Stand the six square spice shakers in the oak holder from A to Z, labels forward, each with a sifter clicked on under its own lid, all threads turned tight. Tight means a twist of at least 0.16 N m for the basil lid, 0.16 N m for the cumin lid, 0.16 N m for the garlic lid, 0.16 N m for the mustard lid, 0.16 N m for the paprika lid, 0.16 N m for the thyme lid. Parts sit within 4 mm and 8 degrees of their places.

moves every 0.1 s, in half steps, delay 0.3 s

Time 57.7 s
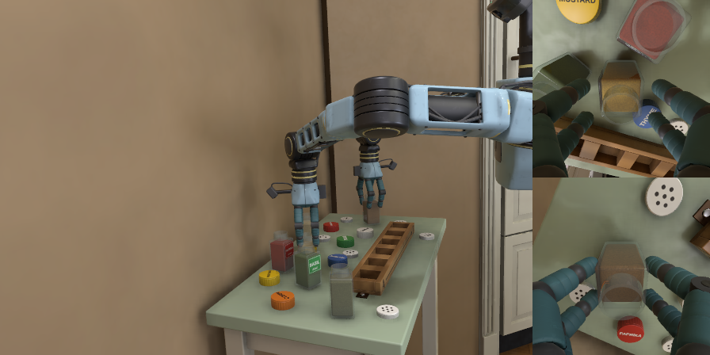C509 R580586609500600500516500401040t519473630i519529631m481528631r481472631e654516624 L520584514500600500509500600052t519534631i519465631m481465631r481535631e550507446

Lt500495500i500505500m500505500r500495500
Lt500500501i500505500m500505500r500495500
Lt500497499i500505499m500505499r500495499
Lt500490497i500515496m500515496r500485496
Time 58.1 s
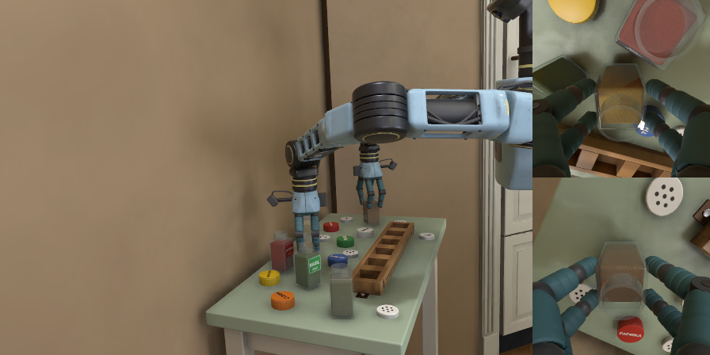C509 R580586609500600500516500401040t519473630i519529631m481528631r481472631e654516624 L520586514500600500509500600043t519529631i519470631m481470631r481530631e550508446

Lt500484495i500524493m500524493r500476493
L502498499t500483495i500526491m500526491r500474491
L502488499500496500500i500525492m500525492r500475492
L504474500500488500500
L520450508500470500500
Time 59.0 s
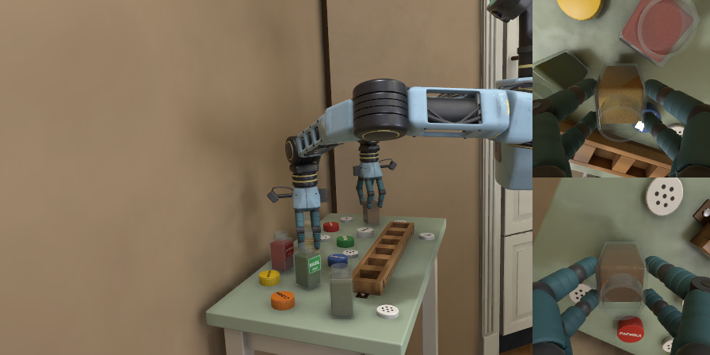C509 R580586609500600500516500401040t519473630i519529631m481528631r481472631e654516624 L522581514500600500498500600040t519527630i519471631m481472631r481528631e550505446

L642494562499424498500
L645498563499424498500
L645498563501424497500
L637498561502428499500
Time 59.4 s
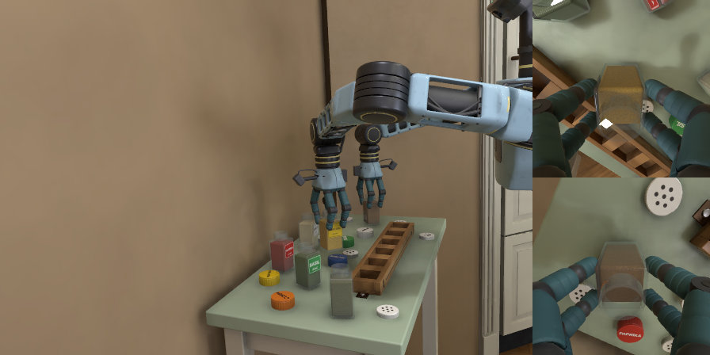C509 R580586609500600500516500401040t519473630i519529631m481528631r481472631e654516624 L541574524499600500455500589040t519527630i519471631m481472631r481528631e551498452

L624500554502436499500
L590506538502452499500
L557510522501470497500e514494543
L525508509
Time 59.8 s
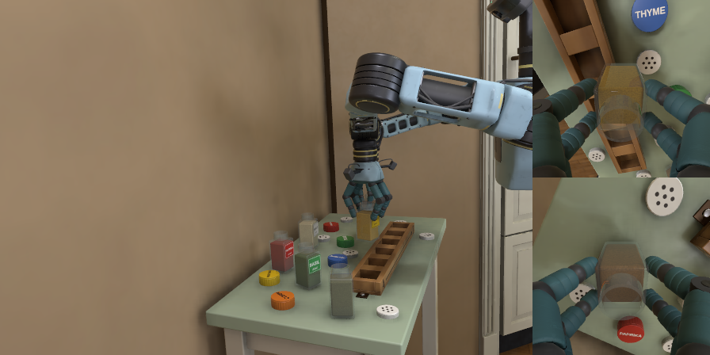C509 R580586610500600500516500401040t519473630i519529631m481528631r481472631e654516624 L566574535499600500420499560040t519527630i519471631m481472631r481528631e554494465

hold
hold
hold
L503498496
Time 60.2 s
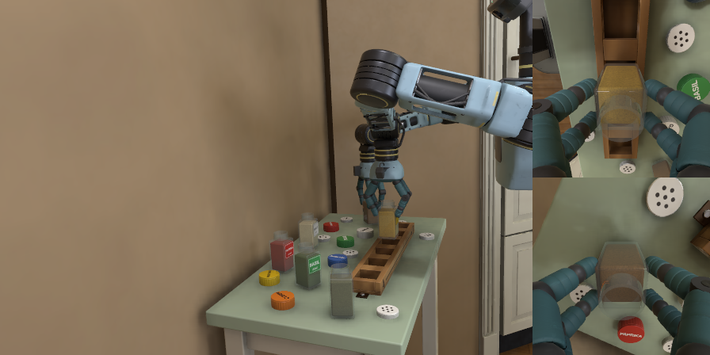C509 R580586610500600500516500401040t519472630i519529631m481528631r481472631e654516624 L575576540500600500411500545040t519527630i519471631m481472631r481528631e556493471

hold
L501504497
L501512497
L501522497
L501528497
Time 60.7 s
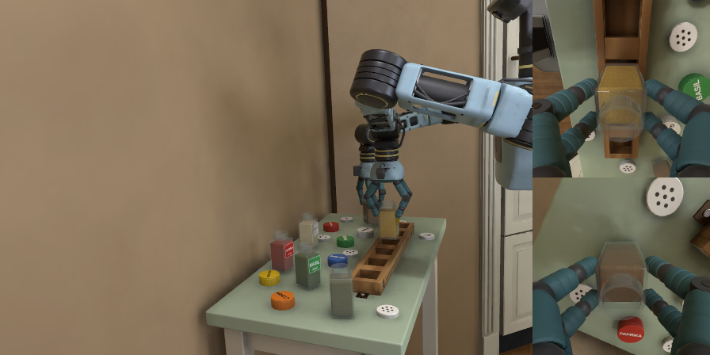C509 R580586610500600500516500401040t519472630i519529631m481528631r481472631e654516624 L576576540500600500411500545040t519527630i519471631m481472631r481528631e556493471

L501530497
L501528497
L501522497
L503514496
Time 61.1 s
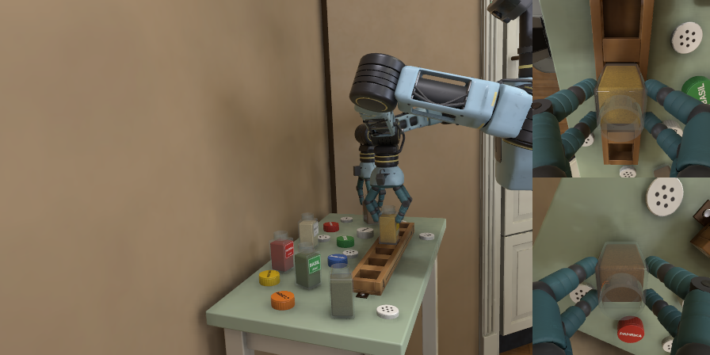C509 R580586610500600500516500401040t519472630i519529631m481528631r481472631e654516624 L576581540500600500411500545040t519527630i519471631m481472631r481528631e555496472

L503506496
hold
hold
L501502497t500488498i500519495m500519495r500481495
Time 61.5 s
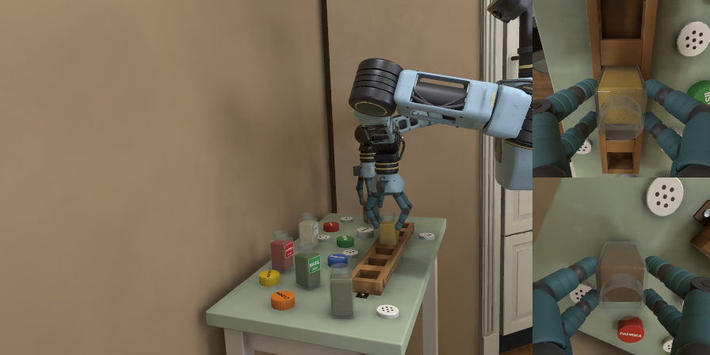C509 R580586610500600500516500401040t519472630i519529631m481528631r481472631e654516624 L575584540500600500411500545040t519527630i519471631m481472631r481528631e555497473

R500496496 L501500497t500496500i500507499m500507499r500494499
R499488489500506500500 L501490497t500501500i500499500m500499500r500501500
R496474475500514500500 L501476497500498500500t500503500i500497500m500497500r500503500
R489442440500534500500 L500454496500494500500t500505500i500495500m500495500r500505500
R481410406500554500500e461462487 L498440488500492500500t500513500i500488500m500488500r500513500
R477382376500572500500 L485450467501490502500t500511500i500490500r500511500
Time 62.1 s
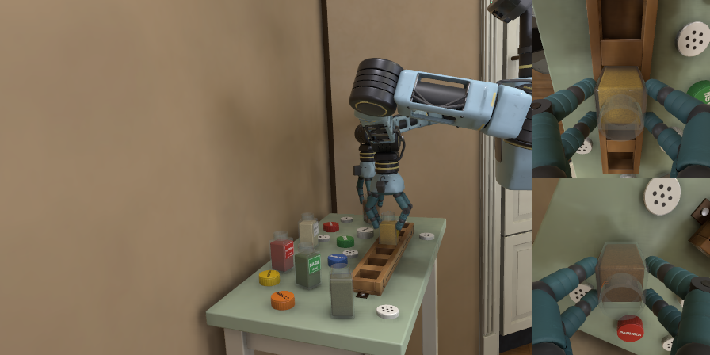C509 R580585608500600500513500401040t519472630i519529631m481528631r481472631e653516624 L575583540500600500410500545044t519530631i519469631m481470631r481530631e555497472

R473372360500582500500 L470470439500488500500t500507500m500493500r500508500
R471380352500586500500 L450488406500486500500r500503500
R470402350499586498500e413448447 L436496380500486500500i500499500e490494379
R471436352499588498500e412454438 L428498366500486500500e498500360
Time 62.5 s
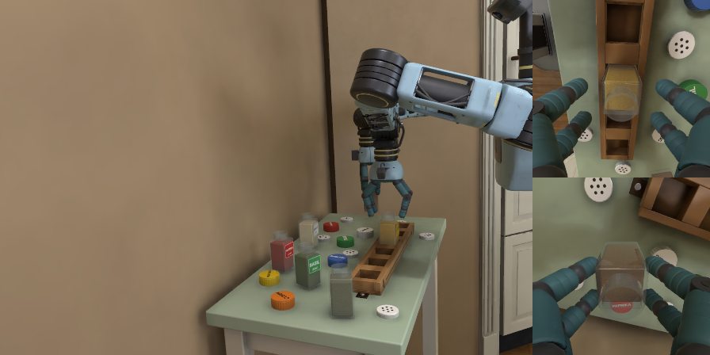C509 R576566589500600500473500404040t519472630i519529631m481528631r481472631e645508621 L573574535500600500408500539065t519541631i519460631m481459631r481540631e555493465

R473466351499588498500e412464429 L427498360498488501500e511508356
R473486351498588501500e415476421 L427500360497488499500e524518354
R473496351498588501500e417482413 L427500360497488499500e535540357
R473510351498588501500e421488404 L428500361498486501500e545558360
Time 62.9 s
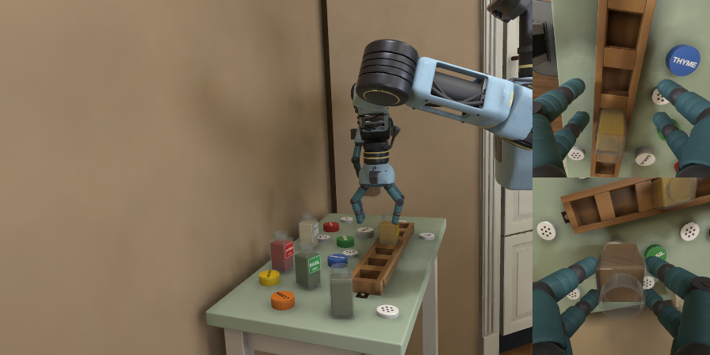C509 R570553563501600501427501432040t519473630i519529631m481528631r481472631e629500610 L560574513500600501405500531066t519541631i519459631m481459631r481541631e554492440

R472526354498588501500e427496396 L427500360498486501500e556572371
R472554354499588503500e430512390 L426502361496486502500e564568386
R473580356499586503500e435528383 L426500361496488502500
R475594364499582503500e445540380 L430500369496488502500
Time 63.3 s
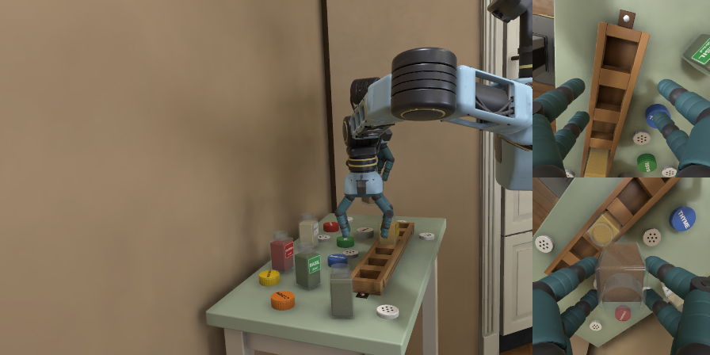C509 R564555536501600500402501480040t519473630i519529631m481528631r481472631e615497593 L547574488501600502403500523066t519541631i519459631m481459631r481541631e562502414

R479594380499574503500e458548387 L440500383496490500500
R485570413497554504500e473542415 L457500414496492500500
R494542446497532504500e488524448 L474498448
R498518476497516504500 L490498478
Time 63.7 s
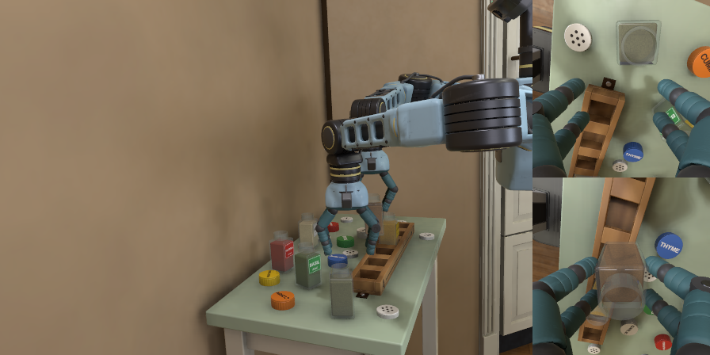C509 R559570511501600501405501531040t519473630i519529631m481528631r481472631e604503572 L534574464500600501401500516066t519541631i519459631m481459631r481541631e574511399

hold
R500500500498502501500
hold
R503498501
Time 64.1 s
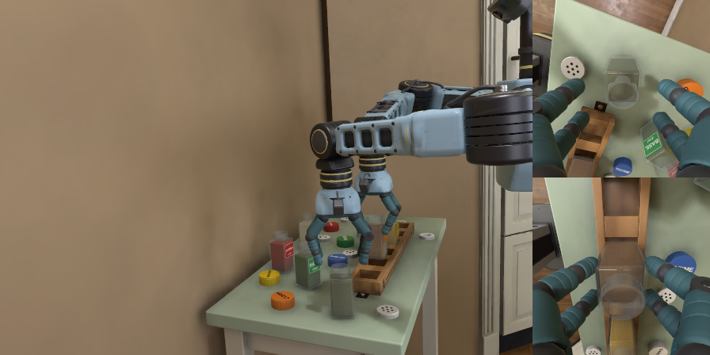C509 R558576504500600500410500545040t519473630i519529631m481528631r481472631e603506565 L530574457500600500401500514066t519541631i519459631m481459631r481541631e577513397

hold
hold
L504498503
L503498505
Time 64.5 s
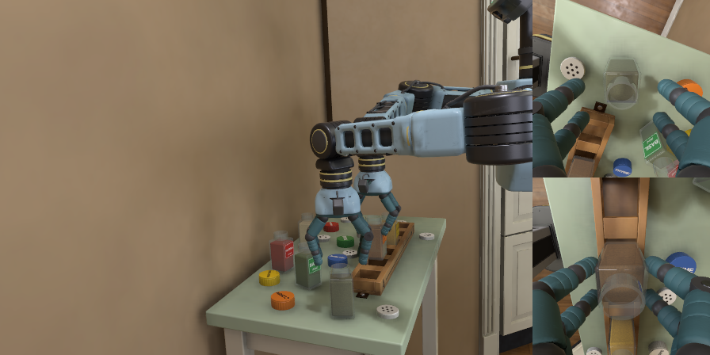C509 R558576504500600500410500545040t519473630i519529631m481528631r481472631e603506565 L530574457500600500401500514066t519541631i519459631m481459631r481541631e577513397

hold
hold
hold
R504506500 L503514501t500495500i500504500m500504500r500496500
R505514502 L503530501501502502500i500505500
